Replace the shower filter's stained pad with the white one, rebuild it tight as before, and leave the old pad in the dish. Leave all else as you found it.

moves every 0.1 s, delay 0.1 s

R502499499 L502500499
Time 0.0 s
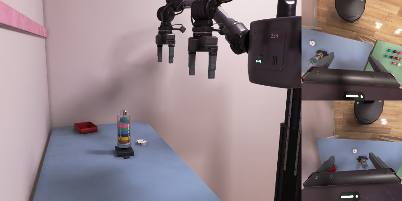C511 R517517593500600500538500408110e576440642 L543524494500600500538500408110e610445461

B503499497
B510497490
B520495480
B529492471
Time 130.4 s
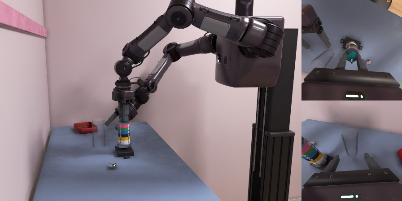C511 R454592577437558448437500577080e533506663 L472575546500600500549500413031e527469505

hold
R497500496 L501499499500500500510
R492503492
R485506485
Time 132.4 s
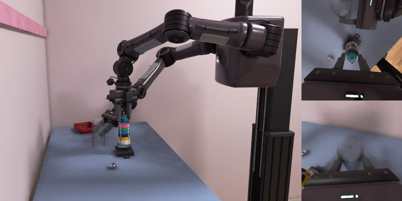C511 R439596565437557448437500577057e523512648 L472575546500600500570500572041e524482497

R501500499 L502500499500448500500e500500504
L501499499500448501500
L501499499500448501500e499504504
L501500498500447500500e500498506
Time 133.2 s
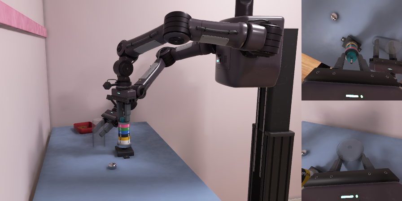C511 R439596565437557448437500577057e523512648 L472575546500600500425500566041e524483497

L501499499500448500500e500502503
L501500499500448500500e500502502
L502500499500448500500e500500502
L502500499500448500500
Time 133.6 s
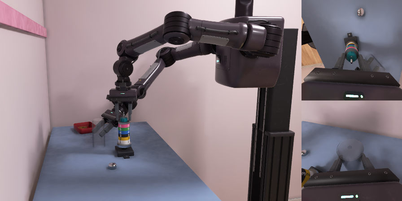C511 R439596565437557448437500577057e523512648 L472575546500600500402500482041e524483497

L501499499500447500500e500502503
L501499498500447500500e500499504
L502499499500448500500e500499503
L502500499500448500500e500501502
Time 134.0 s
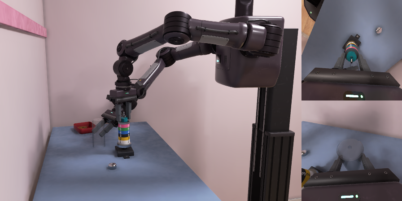C511 R439596565437557448437500577057e523512648 L472575546500600500437500422041e524483497

L501499499500451500500
L501499499500470500500
L502500499500490500500
hold
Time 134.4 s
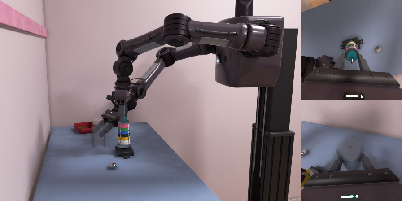C511 R439596565437557448437500577057e523512648 L472575546500600500489500401041e523485497

L502499499500501500460
hold
hold
hold
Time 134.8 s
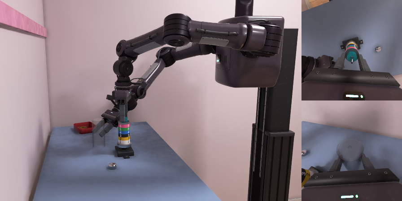C511 R439596565437557448437500577057e523512648 L472575546500600500489500401041e523485497

hold
hold
L502500499501503500500
L502500499501521500500
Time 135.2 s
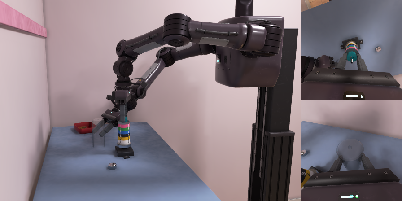C511 R439596565437557448437500577057e523512648 L472575546500600500487500401031e523485497

L502500499500541500500e501491506
L501500499500549500500
L501500499500550500500
L501500499500550500500e502489508
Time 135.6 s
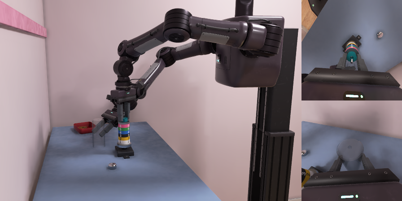C511 R439596565437557448437500577057e523512648 L472575546500600500427500432031e524480499

L501500499500551500500
L501500499500551500500
L501500498500550500500
L501500498500550500500e501497505
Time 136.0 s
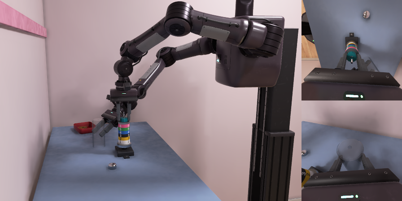C511 R439596565437557448437500577057e523512648 L472575546500600500400500494031e525476500

L501500498500550500500e500501503
L501500498500551500500e499503504
L501500499500551500500e499503504
L501500499500550500500e499503504
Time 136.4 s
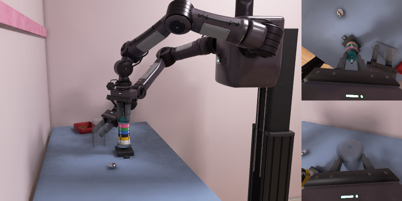C511 R439596565437557448437500577057e523512648 L472575546500600500425500566031e525474501

L501500499500550500500e499504503
L501500499500550500500e499504504
L501500499500551500500e500501504
L501500499500551500500e500501504
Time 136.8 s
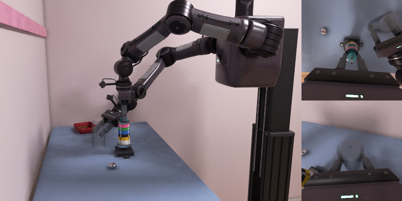C511 R439596565437557448437500577057e523512648 L472575546500600500492500600031e525474501

L501500499500551500500e499503504
L501500499500550500500e499504503
L501500499500546500500e499504504
L501500499500529500500
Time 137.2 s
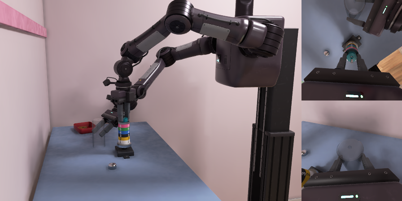C511 R439596565437557448437500577057e523512648 L472576546500600500570500571031e525474501

L501500499500510501500
hold
hold
L501500499500513500500e499505503
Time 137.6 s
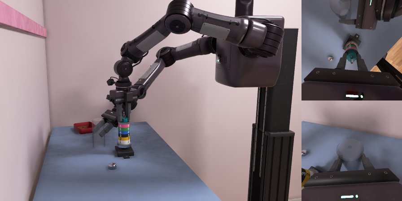C511 R439596565437557448437500577057e523512648 L472576546500600500576500565031e525473501

L501500499500526500500
L501500499500530501500e499503503
L501500499500530501500
L501500499500530500500e499503504
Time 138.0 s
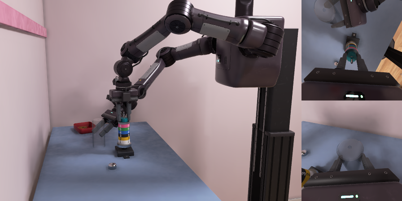C511 R439596565437557448437500577057e523512648 L472576546500600500596500527031e526473501

L501500499500530501500
L501500499500530501500e499503502
L501500499500530500500e499505502
L501500499500530500500e499505503
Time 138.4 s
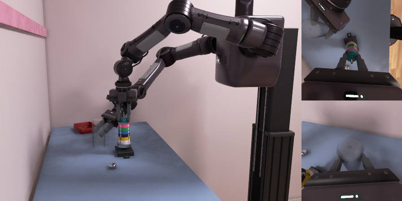C511 R439596565437557448437500577057e523512648 L472576546500600500599500486031e526473501

L501500499500529501500
L501500499500518501500
L501499500500506500500e499504503
L501499499500502500500
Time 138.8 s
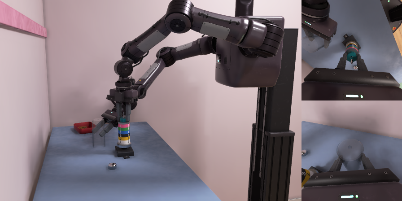C511 R439596565437557448437500577057e523512648 L472576546500600500590500456030e526473502

hold
L501499499500501500520
hold
hold
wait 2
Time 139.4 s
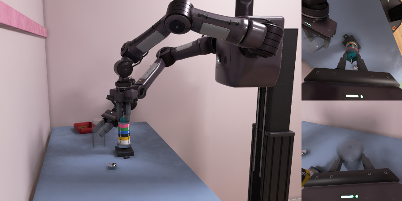C511 R439596565437557448437500577057e523512648 L472576546500600500590500456030e525474501

L502500499
L502499499
L502494499500498500500
L501488499500496500500
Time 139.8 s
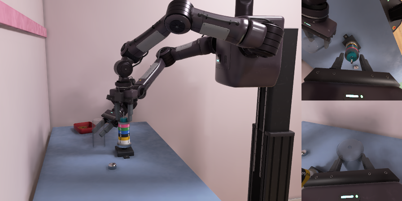C511 R439596565437557448437500577057e523512648 L472575546500600500589500455050e526473501

L501479499500492500500
R501499500 L502471498500488500500
R501495500 L501471496500486500500
R501488499 L500476492500486500500
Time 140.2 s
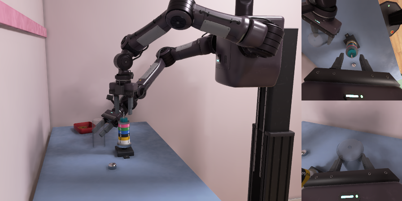C511 R439596565437557448436500577057e523512648 L472567546500600500594500466050e527469500

R501475498 L499485487501486500500
R504464498 L499495479500485500500
R507455495500499500500e502476511 L497505472500484500500
R510451492500497500500 L496513466500483500500
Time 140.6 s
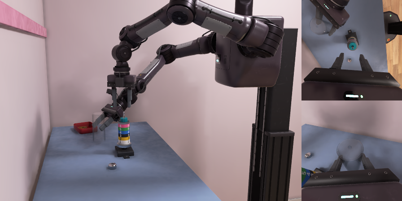C511 R440587564437557448437500577057e524507652 L471560541500600500599500488050e528466495

R515451489500495500500 L495517463500482500500
R520452486500494500500 L494517463500482500500
R526456483500493500500 L495517464500482500500
R530459480500492500500 L495518465500482500500
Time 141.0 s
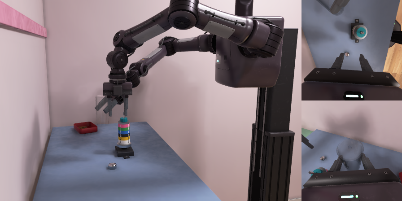C511 R446566560440558444432500573057e527496658 L468567525500600500599500516050e527471486

R533464478500491500500 L496521469500482500500
R535468476500490500500e500483499 L497524473500481501500
R533475477500491500500e499486498 L498527479500481501500
R529482480500492500500 L498530484500483500500
